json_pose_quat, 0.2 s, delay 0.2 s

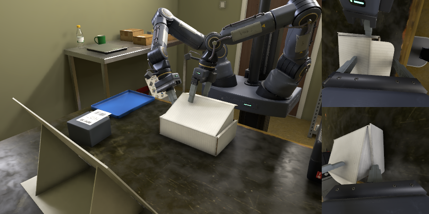R 536 -121 82, 16 55 -82, 3 -83 -55, 0. L 496 -35 126, 16 -13 -98, -99 -4 -16, 108. Base. Camera 1313 444 515, -70 -58 -42, -63 77 -1
{"right": {"position": [0.536, -0.121, 0.082], "rotation": [0.290, -0.954, 0.007, -0.080], "gripper": 0.000}, "left": {"position": [0.496, -0.035, 0.126], "rotation": [0.010, -0.712, 0.694, -0.104], "gripper": 0.108}, "base": [0.000, 0.000, 0.000]}

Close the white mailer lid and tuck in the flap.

{"right": {"position": [0.535, -0.121, 0.076], "rotation": [0.283, -0.956, 0.007, -0.078]}, "left": {"position": [0.508, -0.035, 0.112], "rotation": [0.053, -0.710, 0.686, -0.149], "gripper": 0.098}}
